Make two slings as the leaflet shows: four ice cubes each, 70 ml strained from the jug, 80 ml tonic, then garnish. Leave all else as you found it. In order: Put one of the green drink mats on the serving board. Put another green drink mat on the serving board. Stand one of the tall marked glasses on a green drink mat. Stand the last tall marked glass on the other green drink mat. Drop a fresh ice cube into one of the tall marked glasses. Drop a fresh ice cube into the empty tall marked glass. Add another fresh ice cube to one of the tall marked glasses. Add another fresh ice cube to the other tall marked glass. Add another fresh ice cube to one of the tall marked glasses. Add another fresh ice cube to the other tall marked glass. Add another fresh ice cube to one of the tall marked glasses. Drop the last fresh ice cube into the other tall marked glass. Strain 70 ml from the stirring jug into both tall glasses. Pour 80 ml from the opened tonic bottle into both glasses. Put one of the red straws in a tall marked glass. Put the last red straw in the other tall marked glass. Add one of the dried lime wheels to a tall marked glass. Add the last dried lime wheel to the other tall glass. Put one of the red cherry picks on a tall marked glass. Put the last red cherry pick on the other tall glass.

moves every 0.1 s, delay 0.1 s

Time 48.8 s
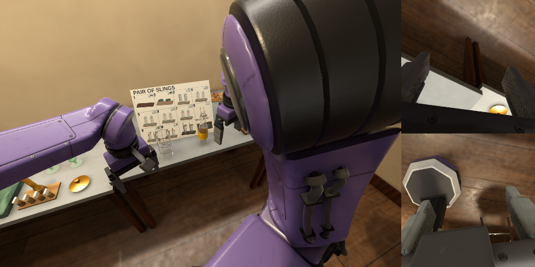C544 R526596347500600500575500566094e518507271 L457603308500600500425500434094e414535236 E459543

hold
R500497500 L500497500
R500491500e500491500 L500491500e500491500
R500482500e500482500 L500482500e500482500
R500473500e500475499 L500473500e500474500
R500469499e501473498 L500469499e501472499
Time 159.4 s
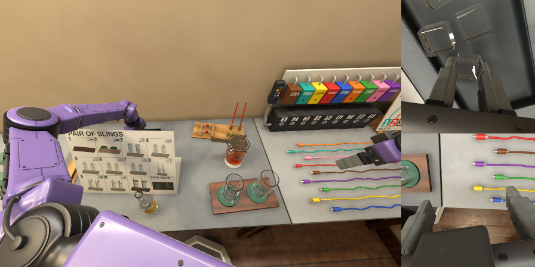C551 R619605307493597525596500526094e632553209 L420671376500600500550500587029e399570309 E520551

L500495500
L500489500
L503477499500502500500
L508465498500505500500
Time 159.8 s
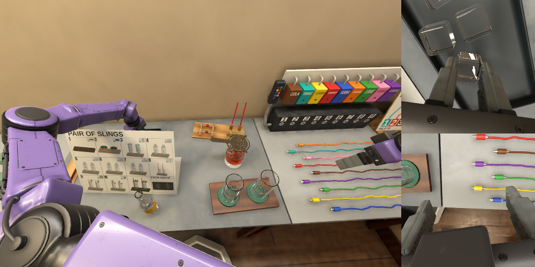C551 R619605307493597525596500526094e632553209 L420669376500600500550500587029e398570308 E520551

L520452498500512500500
L531443497500520500500
L541438496500527501500
L546435495499530501500
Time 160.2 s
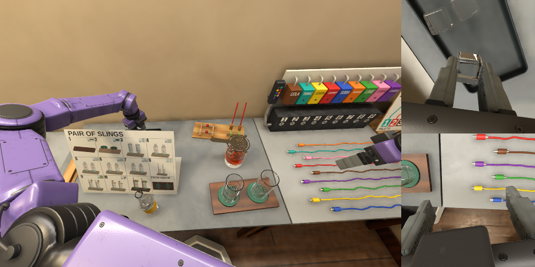C551 R619605307493597525596500526094e632553209 L425655376500600501560499580029e396564305 E520551

L548435494499532501500
L550437493499532500500
L553445488499532500500
L557456482499532500500
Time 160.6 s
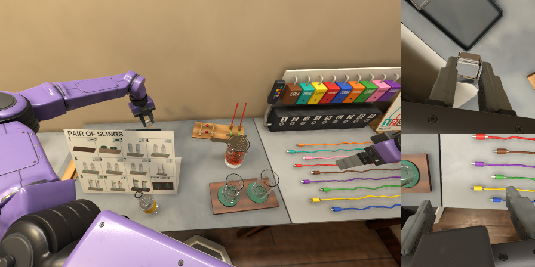C551 R619605307493597525596500526094e632553209 L441633374499600501585500553029e398556305 E520551

L562471474499532500500
L566484467499532500500
L569494462499532500500
L570499460500532499500
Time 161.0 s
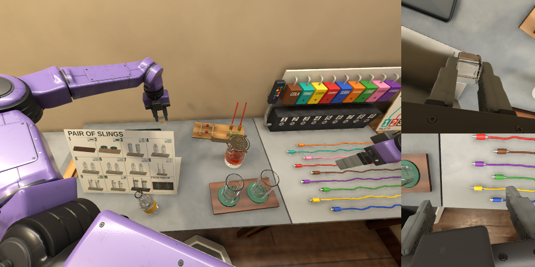C551 R619605307493597525596500526094e632553209 L461621367499600501598501518029e404548308 E520551

L571500459500532499500
L571501459500532499500
L572501458499532500500
L572501459499532499500
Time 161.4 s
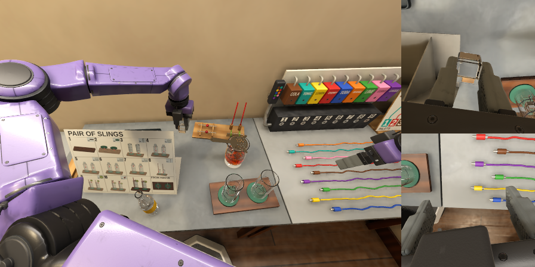C551 R619605307493597525596500526094e632553209 L489621351499600501597501475029e419543315 E520551

L572501458499532499500
L572501459500532499500
L572501458500532499500
L572501459500532499500
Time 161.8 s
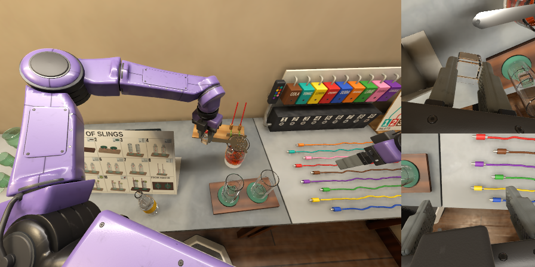C551 R619605307493597525596500526094e632553209 L510621339499600500584501445029e433542318 E520551

L572500459499532499500
L572501459499532499500
L572502458499532499500
L571504457500531499500
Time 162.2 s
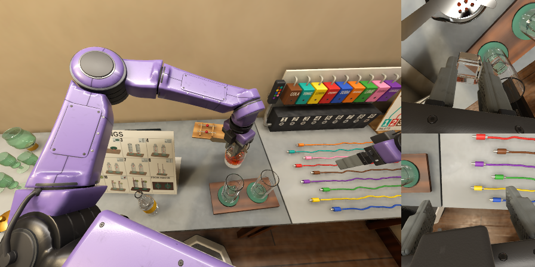C551 R619605307493597525596500526094e632553209 L534621325499600500557501418029e455542319 E520551

L567507457500530499500
L560511459500528499500
L545518468500521498500
L530523478500514498500
